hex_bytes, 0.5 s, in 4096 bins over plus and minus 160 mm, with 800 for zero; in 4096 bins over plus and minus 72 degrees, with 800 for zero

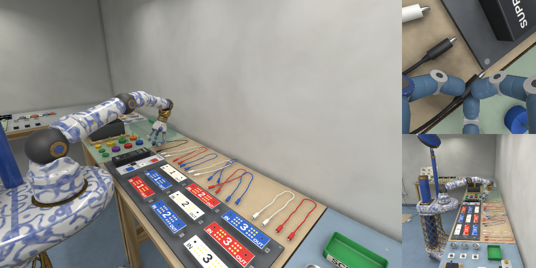R -277 504 1070, -31 92 -25, -91 -21 35, 8, tips 0 -13 132, 10 5 128, -9 8 133. Base. Camera 538, 1 37 93, 100 -1 0

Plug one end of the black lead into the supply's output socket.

B638BF3548D25D7702FFF80080B7F07E87E67E38138087F5800800800
